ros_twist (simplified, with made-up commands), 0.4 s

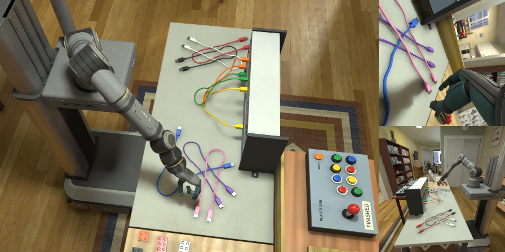R 438 -373 74, -9 -46 -88, 98 -19 0, 17, tips 13 18 105, 13 60 105, 6 36 62. Base. Camera 491 -824 1262, -6 51 -86, 99 12 0

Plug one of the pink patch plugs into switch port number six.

twist: {linear: {x: 0.061, y: -0.031, z: -0.032}, angular: {x: -0.60, y: 0.09, z: 0.08}}
gripper: {position: 0.017}
thumb: {thumb_x: 0.000, thumb_y: 0.000, thumb_z: 0.000}
index: {index_x: 0.000, index_y: 0.000, index_z: 0.000}
middle: {middle_x: 0.000, middle_y: 0.000, middle_z: 0.000}
cmd_vel: {linear: {x: 0.000, y: 0.000}, angular: {z: 0.000}}
